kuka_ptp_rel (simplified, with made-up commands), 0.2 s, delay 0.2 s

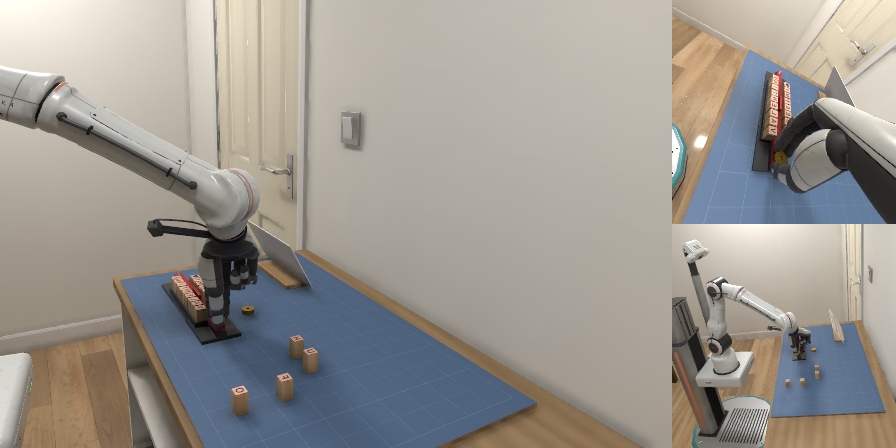R joints 14 9 110 18 80 -131, 525 21 62, -2 0 -100, 24 97 -1, 17, tips 21 46 176, 34 84 178, 9 86 178, -14 58 86, -30 57 77. Torso joints 359. Base. Camera 344 -891 489, 41 87 -26, 91 -42 3

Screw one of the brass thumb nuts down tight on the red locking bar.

PTP_REL {A1 -1.94, A2 -5.44, A3 5.94, A4 3.96, A5 -13.26, A6 17.92}
GRIP(2.0)
SET_ring({ring_x 0.0, ring_y 0.3, ring_z -1.0})
SET_little({little_x -0.4, little_y 0.6, little_z -1.6})
